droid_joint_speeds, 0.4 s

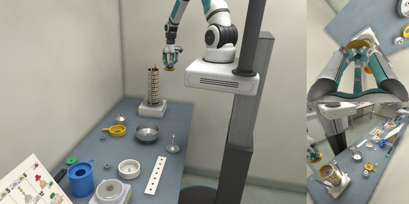R joints 45 29 112 0 39 -53, 408 -349 375, 0 0 -100, 99 15 0, 12, tips 0 -12 147, 12 -4 148, 8 12 147, -9 12 148, -13 -4 146. Torso joints 918. Base. Camera -40 1046 749, 34 -85 -41, -92 -38 1

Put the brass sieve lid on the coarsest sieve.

[-0.27, 0.25, -0.48, 0.00, 0.23, 0.27, 1.00, 0.000, 0.000, 0.000, 0.000, 0.000, 0.000, 0.000, 0.000, 0.000, 0.002, -0.001, -0.002, 0.000, 0.000, 0.000, 0.000, 0.000, 0.000, 0.000]
